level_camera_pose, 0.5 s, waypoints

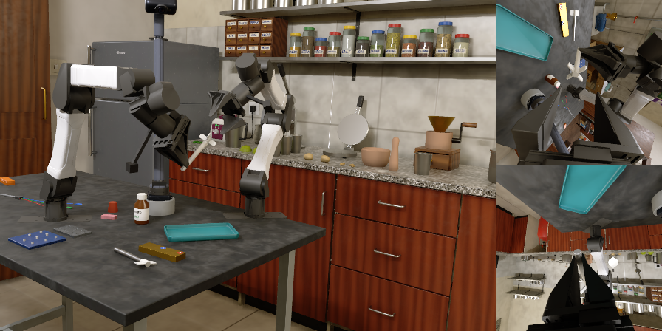R -158 208 1246, 62 62 49, -71 17 68, 11. L -77 107 1350, -67 61 -43, -50 -79 -36, 60. Camera 412, 1 16 99, 100 -4 0
R460552561562562549429517568011 L481527587433561457450421464060

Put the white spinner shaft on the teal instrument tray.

R459564564552577536442502581006 L483523591435560454452420463060
